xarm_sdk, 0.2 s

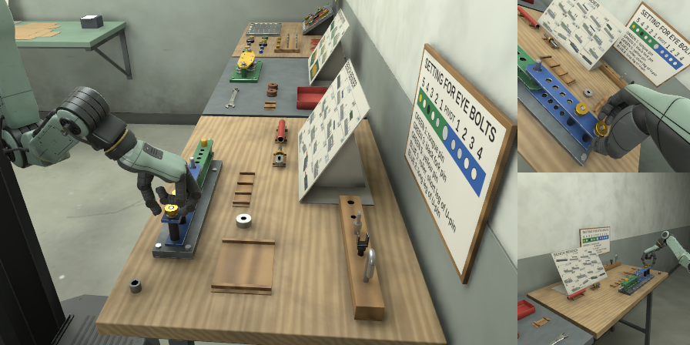R 479 -145 115, 0 0 -100, 98 22 0, 36, tips 19 28 149, 31 83 150, 8 84 150, -13 49 80. Base. Camera 750 -856 626, -10 86 -50, 99 11 -1
arm.set_servo_cartesian([479.0, -144.6, 115.2, 179.8, 0.0, 102.6])
arm.set_gripper_position(267)
arm.move_thumb(19.5, 28.5, 149.0)
arm.move_index(30.7, 83.4, 150.3)
arm.move_middle(8.4, 84.1, 149.7)
arm.move_ring(-13.5, 48.6, 79.9)
base.move(0.0, 0.0, 0.0)

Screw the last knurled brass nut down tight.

arm.set_servo_cartesian([479.0, -144.7, 114.9, 179.8, 0.0, 102.5])
arm.set_gripper_position(193)
arm.move_thumb(19.4, 33.5, 149.0)
arm.move_index(30.7, 77.3, 150.3)
arm.move_middle(8.4, 79.2, 149.7)
arm.move_ring(-13.5, 49.0, 79.4)
base.move(-0.1, 0.0, 0.0)
